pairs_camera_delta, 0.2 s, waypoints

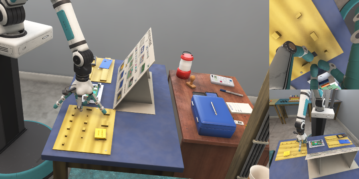R -248 82 1312, -12 86 49, 2 -49 87, 17, tips 0 -16 130, 110 -36 131, 9 13 131, -10 13 131, -111 -36 131. Base. Camera 786, 12 -85 -51

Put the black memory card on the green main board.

position x=+0 y=+0 z=+0 rotation rx=-0.2 ry=-0.1 rz=+0.0 grip=+3 thumb thumb_x=+0 thumb_y=-2 thumb_z=+2 index index_x=+3 index_y=-1 index_z=-2 middle middle_x=+1 middle_y=+1 middle_z=+2 ring ring_x=-1 ring_y=+1 ring_z=+2 little little_x=-3 little_y=-1 little_z=-3 | base forward=+0 left=+0 turn_left=+0.0
